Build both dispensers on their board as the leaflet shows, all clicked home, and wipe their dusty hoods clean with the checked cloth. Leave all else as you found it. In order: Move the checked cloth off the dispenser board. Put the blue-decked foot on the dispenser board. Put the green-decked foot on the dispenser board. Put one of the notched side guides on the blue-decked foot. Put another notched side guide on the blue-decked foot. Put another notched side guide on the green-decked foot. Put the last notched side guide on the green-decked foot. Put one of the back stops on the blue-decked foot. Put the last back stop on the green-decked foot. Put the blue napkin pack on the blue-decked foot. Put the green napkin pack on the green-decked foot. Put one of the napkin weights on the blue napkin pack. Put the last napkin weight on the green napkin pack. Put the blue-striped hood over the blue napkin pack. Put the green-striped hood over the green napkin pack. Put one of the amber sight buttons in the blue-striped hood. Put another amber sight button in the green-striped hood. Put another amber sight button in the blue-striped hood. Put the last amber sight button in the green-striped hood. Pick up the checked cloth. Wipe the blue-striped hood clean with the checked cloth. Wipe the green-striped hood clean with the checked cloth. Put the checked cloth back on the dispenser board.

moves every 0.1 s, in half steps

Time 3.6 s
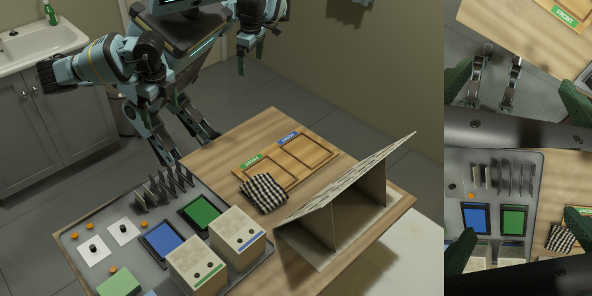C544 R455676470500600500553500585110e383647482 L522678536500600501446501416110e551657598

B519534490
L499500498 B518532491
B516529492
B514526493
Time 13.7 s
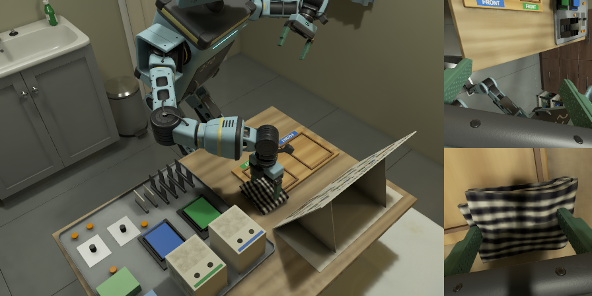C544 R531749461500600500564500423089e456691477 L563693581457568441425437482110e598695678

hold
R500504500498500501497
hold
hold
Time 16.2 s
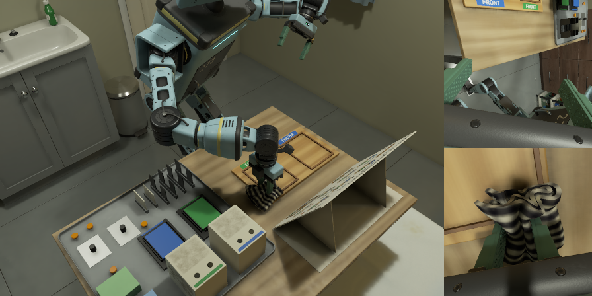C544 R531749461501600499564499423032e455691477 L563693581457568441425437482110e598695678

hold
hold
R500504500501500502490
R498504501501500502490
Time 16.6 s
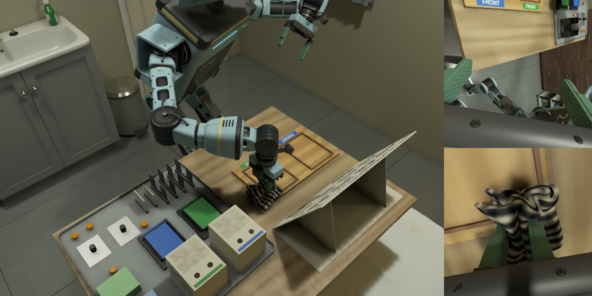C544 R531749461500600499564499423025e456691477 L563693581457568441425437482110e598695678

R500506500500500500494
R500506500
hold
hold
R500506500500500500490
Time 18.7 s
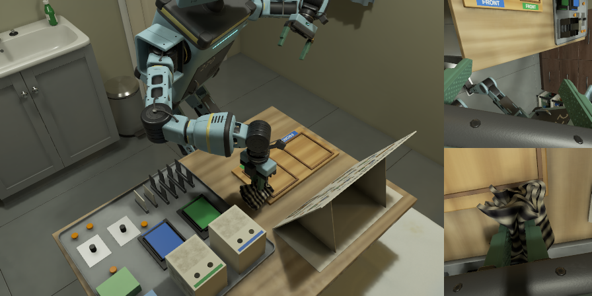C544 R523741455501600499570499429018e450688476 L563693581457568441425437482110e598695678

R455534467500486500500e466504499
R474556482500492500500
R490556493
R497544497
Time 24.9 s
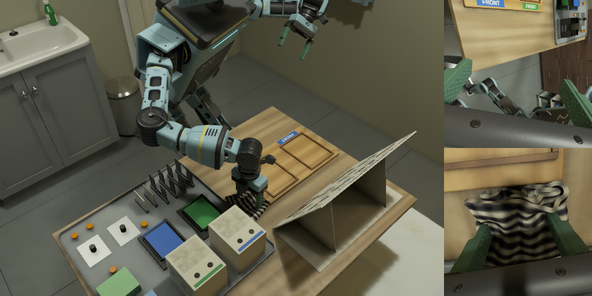C544 R518752451500600500574500433070e445691476 L563693581457568441425437482110e598695678

R490422494500508500500
R478398488500516500503
R460386478500528500500
R446392472500540500515
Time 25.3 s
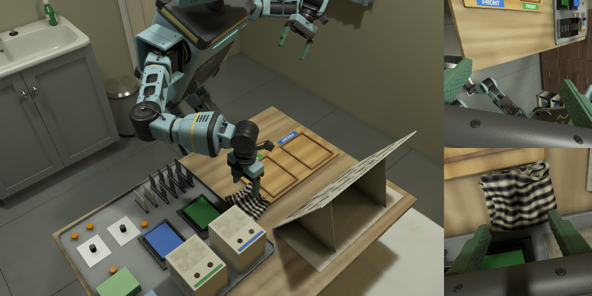C544 R513732448500600499566499424073e441684476 L563693581457568441425437482110e598695678

R431416461500552500500
R420448454502558499514
R406474446502568499500
R396492442500576500505
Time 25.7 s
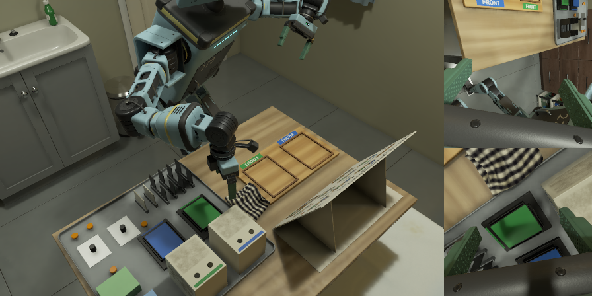C544 R496719439501600500528500404100e431680477 L563693581457568441425437482110e598695678

R393502439500578500500
R393512439500578500500
R393530439500578500500
R396546440500576500500
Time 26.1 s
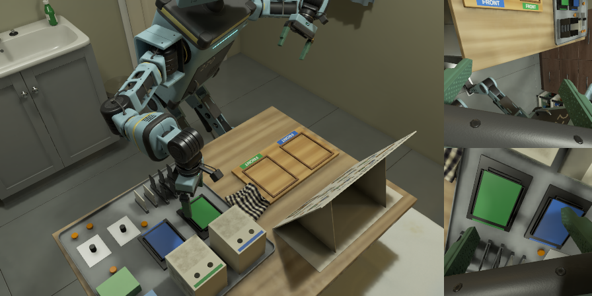C544 R474722425501600499470500405104e420681479 L563693581457568441425437482110e598695678

R401556443500572500500
R413554450500564500500
R438542464498546501500
R460528476498530501500
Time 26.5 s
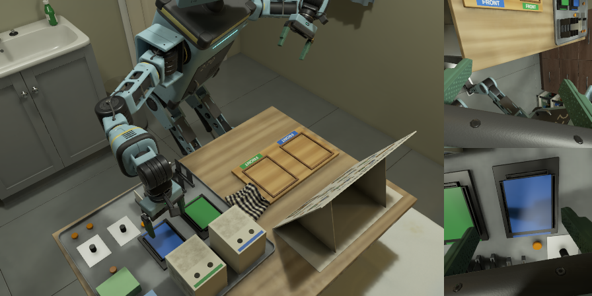C544 R455732415501600500430500429104e415683481 L563693580457568441425437482110e598695678

R480514489500514500500
R493504498500504500500
hold
hold
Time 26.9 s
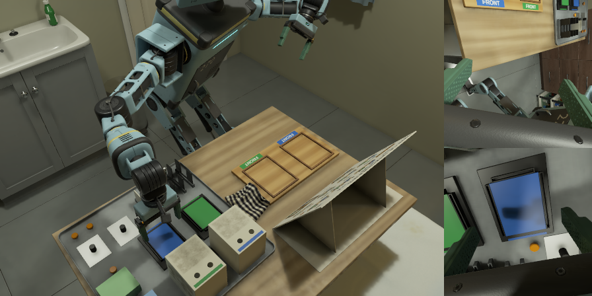C544 R453734413501600499425500433104e415683481 L563693581457568441425437482110e598695678

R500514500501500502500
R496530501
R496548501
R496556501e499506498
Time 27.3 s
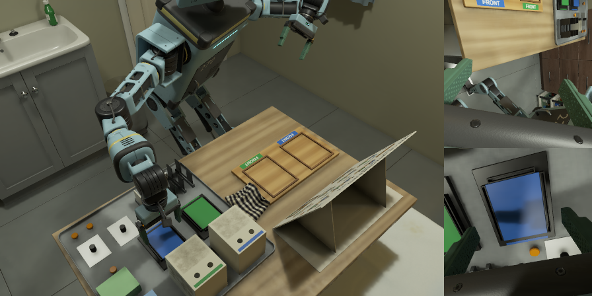C544 R452740414500600500425500434104e415684481 L563693581457568441425437482110e598695678

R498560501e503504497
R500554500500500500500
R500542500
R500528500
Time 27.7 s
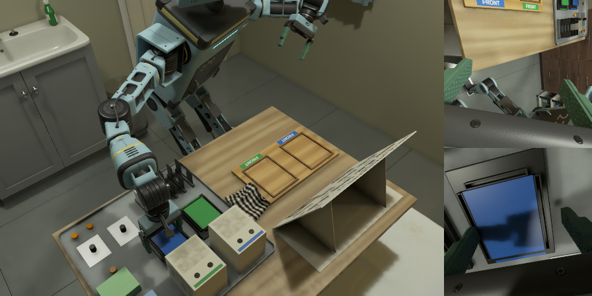C544 R452751414500600500425500434104e416685481 L563693581457568441425437482110e598695678

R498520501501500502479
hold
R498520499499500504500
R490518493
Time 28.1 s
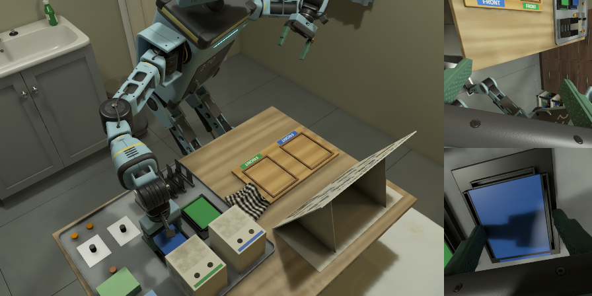C544 R453751415502600502425503433085e417686481 L563693581457568441425437482110e598695678

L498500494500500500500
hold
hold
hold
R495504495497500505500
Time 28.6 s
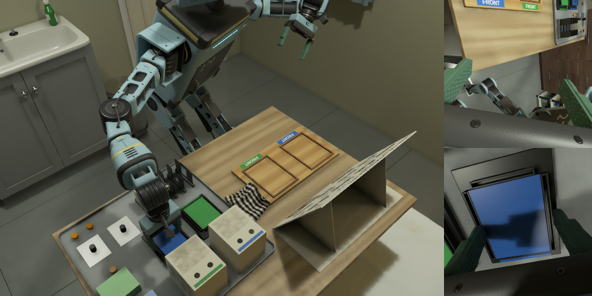C544 R453751415503600503425504433085e417686481 L563693581457568441425437483110e598695678

R502492499499500502519
R506482500
R509474502497500503500
R507478502495500505500
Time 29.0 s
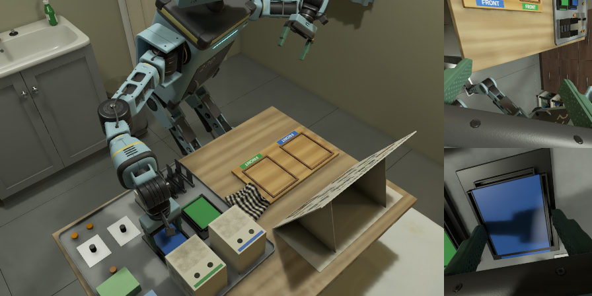C544 R454748415502600502425503433083e416685481 L563693580457568441425437482110e598695678

R504488501
R502494499499500502500
R502498499 L500500500
hold
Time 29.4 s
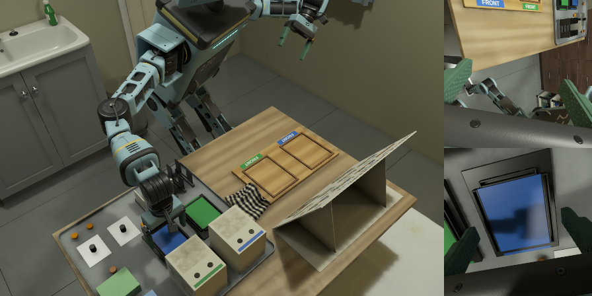C544 R455746415499600501425500433104e416685481 L563693580457568441425437482110e598695678

hold
hold
hold
R500506500
R501512502
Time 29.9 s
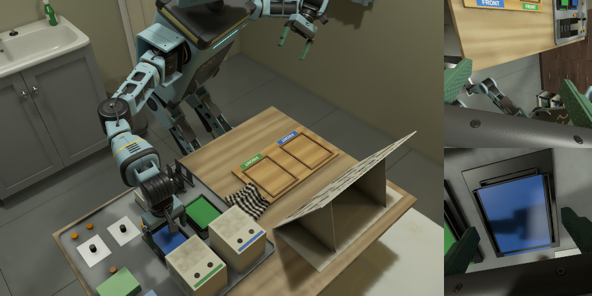C544 R455747415499600501425500433104e416685481 L563693581457568441425437482110e598695678

R501518502
R498522501
R498522501
R500522500
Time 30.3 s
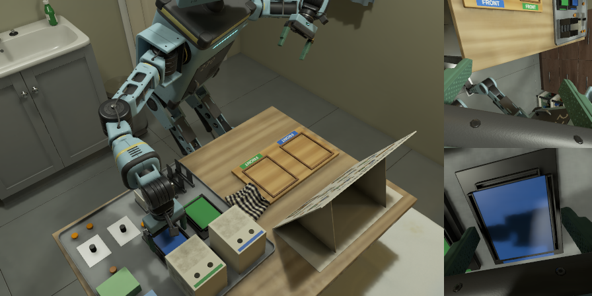C544 R455751415499600501425500433104e416686481 L563693580457568441425437482110e598695678

R500516500
R500510500
R500504500
hold
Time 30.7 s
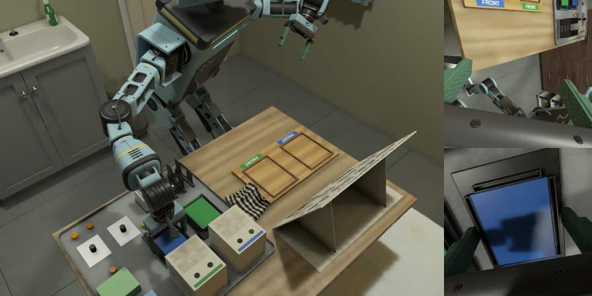C544 R455753415499600501425500433104e417686481 L563693581457568441425437482110e598695678

R500500500500500500478
hold
hold
hold
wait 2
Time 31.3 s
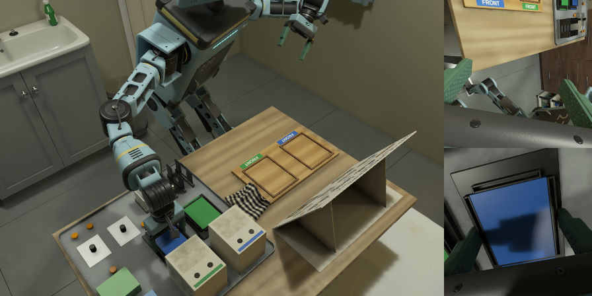C544 R455753415499600501425500433093e417686481 L563693581457568441425437482110e598695678

R503480503
R507458509
R519432524
R535420544
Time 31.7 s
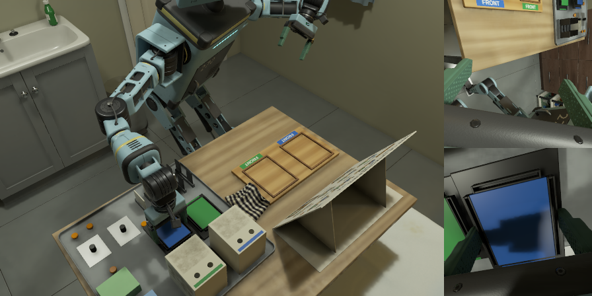C544 R458743419500600500425500433093e414684481 L563693580457568441425437482110e598695678

R555424570
R571434588502502499500
R582448597
R587460602
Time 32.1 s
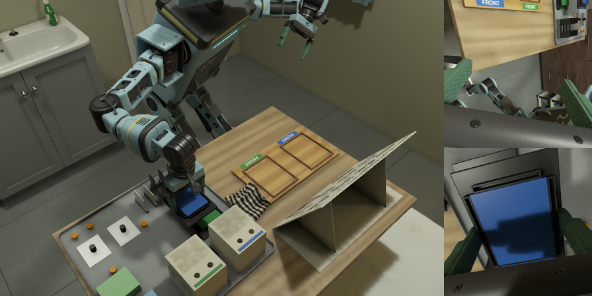C544 R473730437499600500425499434093e411682483 L563693581457568441425437482110e598695678

R592478603
R595490602e533496484
R599500601502502499500
R603502598
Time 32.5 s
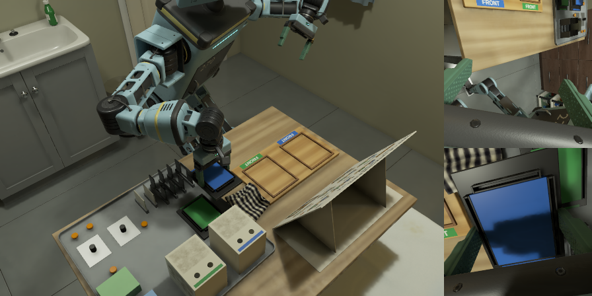C544 R493728459499600500424500435093e417681480 L563693580457568441425437482110e598695678

R604508595
R609510590
R609516583
R610520579e609506490
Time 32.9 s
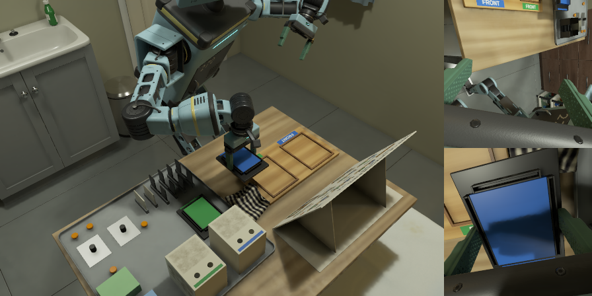C544 R515731478499600501424500435093e436684476 L563693580457568441425437482110e598695678

R615522576500502500500
R618520571
R619522568
R620520564
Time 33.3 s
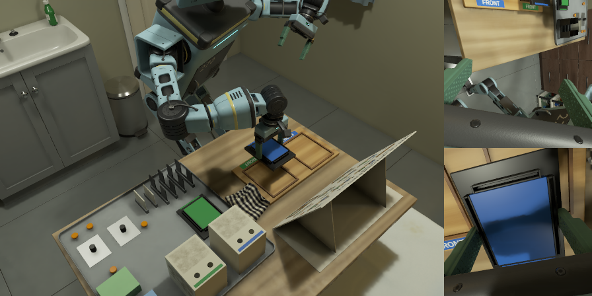C544 R540735493499600501424499436093e462686477 L563693580457568441425437482110e598695678

R621520561
R621522559
R615526553499502498500
R600528544
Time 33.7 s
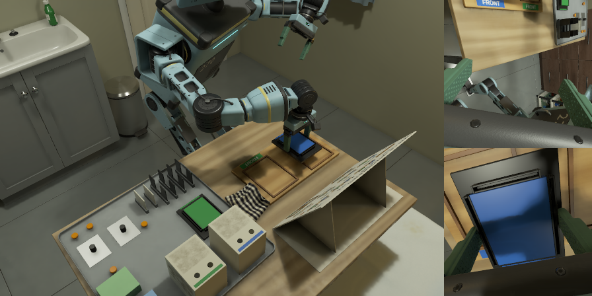C544 R565741505499600501423500436093e488689487 L563693581457568441425437482110e598695678

R571528530
R544524517
R520514505
hold
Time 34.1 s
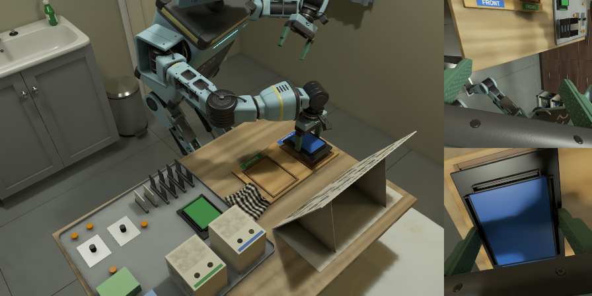C544 R574745509499600501423500436093e498691495 L563693580457568441425437482110e598695678

hold
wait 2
R500500500
R500504500
R500512500501500502500
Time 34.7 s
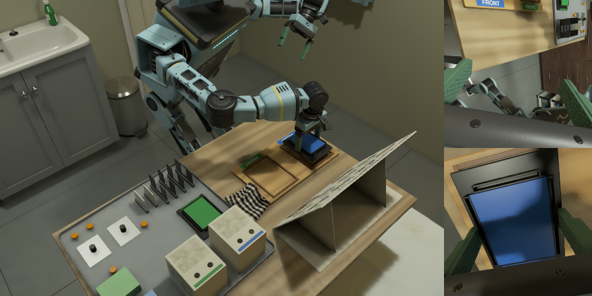C544 R574745509500600501423500436093e498691495 L563693580457568441425437482110e598695678

R498518501
R498522501
R500518500
R500514500
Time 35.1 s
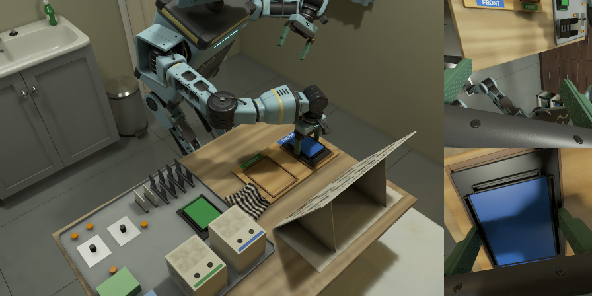C544 R573749509499600501423500436093e498693495 L563693580457568441425437482110e598695678

R500512500
R500512500
R500508500e500496500
hold
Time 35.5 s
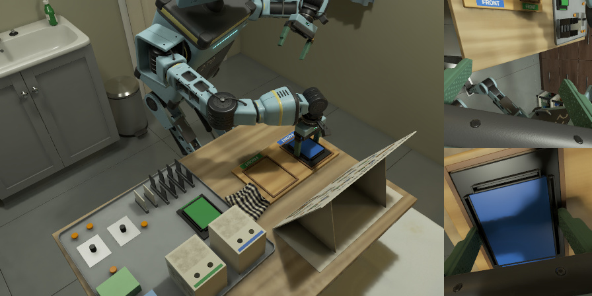C544 R573751509499600501423500436093e498693495 L563693581457568441425437482110e598695678

hold
hold
hold
R500506500500500500514
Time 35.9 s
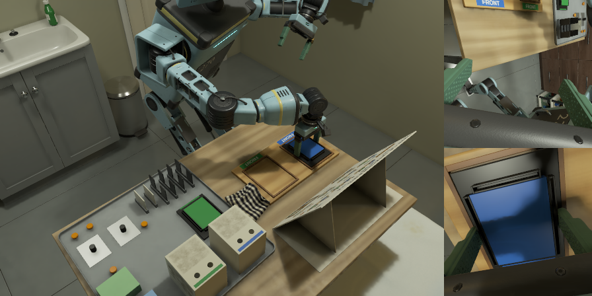C544 R573751509499600501423500436093e498693495 L563693581457568441425437482110e598695678

R500506500500500500511
hold
hold
hold
hold
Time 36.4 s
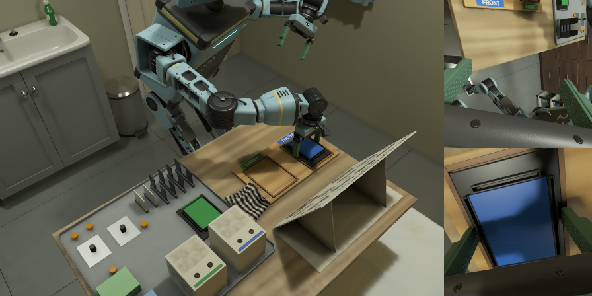C544 R573751509499600501423500436104e498693495 L563693581457568441425437482110e598695678

R498484499
R495464497
R486448487
R469446478
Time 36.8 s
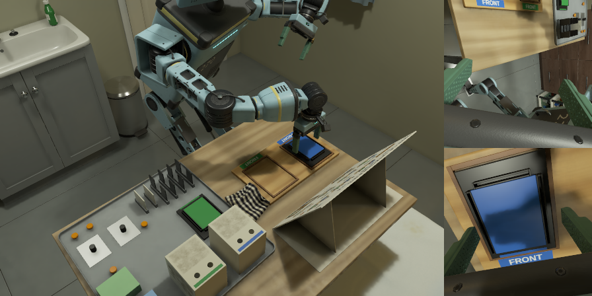C544 R571743507499600501423500436104e497690494 L563693581457568441425437482110e598695678

R442458458
R420476439
R405490429500498500500
R398494425
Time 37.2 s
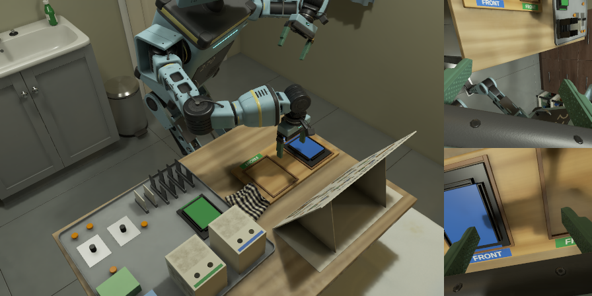C544 R554738494500600500423500436104e481687484 L563693580457568441425437482110e598695679

R395494424
R395494422
R394496420501498502500
R395496422
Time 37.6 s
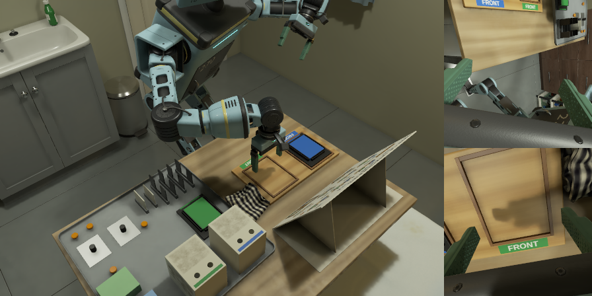C544 R531737477499600500424500435104e457687477 L563693581457568441425437482110e598695679

R395494424
R397494423e402484499
R395494422
R395494422500498500500
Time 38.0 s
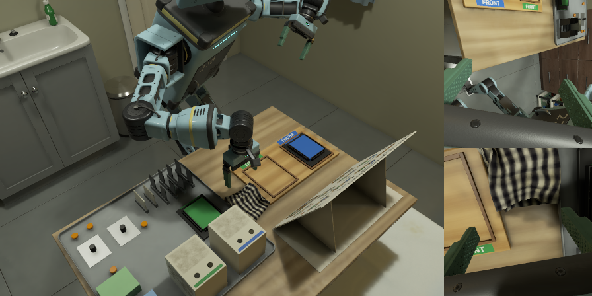C544 R512736462499600500424500435104e436685476 L563693581457568441425437482110e598695678

R395494422
R395496424
R403494428
R414496437
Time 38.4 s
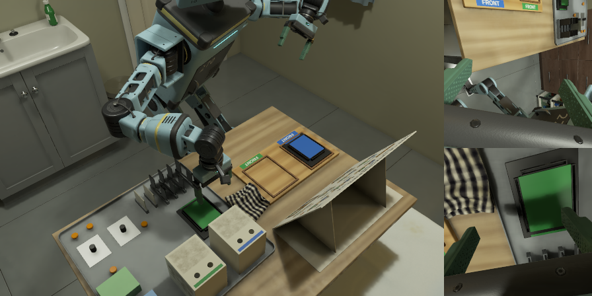C544 R490735446500600501425500434104e421684479 L563693580457568441425437482110e598695678

R437498453
R460498470 L500500500
R481498485
hold
